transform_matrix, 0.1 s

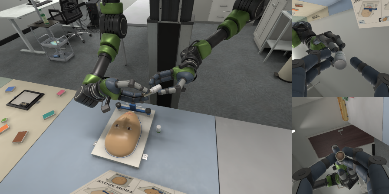R 424 8 1096, -14 99 -7, -18 -10 -98, 9, tips 0 -14 146, 12 12 146, -12 12 147. L 392 44 1099, 75 -66 -6, 66 73 18, 35, tips 0 27 145, 12 -25 147, -12 -25 146. Base. Camera 736 121 1425, -65 -23 -72, -28 96 -5
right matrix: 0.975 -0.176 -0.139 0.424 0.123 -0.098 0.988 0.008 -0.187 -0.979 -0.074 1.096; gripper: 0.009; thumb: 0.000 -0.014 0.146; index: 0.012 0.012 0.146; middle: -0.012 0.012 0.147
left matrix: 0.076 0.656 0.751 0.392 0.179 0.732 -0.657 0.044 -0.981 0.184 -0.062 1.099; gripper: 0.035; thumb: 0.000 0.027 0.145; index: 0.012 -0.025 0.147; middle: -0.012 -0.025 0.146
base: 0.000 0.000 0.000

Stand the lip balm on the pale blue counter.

right matrix: 0.985 -0.113 -0.127 0.431 0.106 -0.174 0.979 0.001 -0.133 -0.978 -0.160 1.083; gripper: 0.000; thumb: 0.000 -0.007 0.143; index: 0.012 0.006 0.144; middle: -0.012 0.005 0.144
left matrix: -0.001 0.632 0.775 0.379 0.095 0.772 -0.629 0.066 -0.995 0.074 -0.061 1.098; gripper: 0.041; thumb: 0.000 0.030 0.145; index: 0.012 -0.028 0.147; middle: -0.012 -0.028 0.146
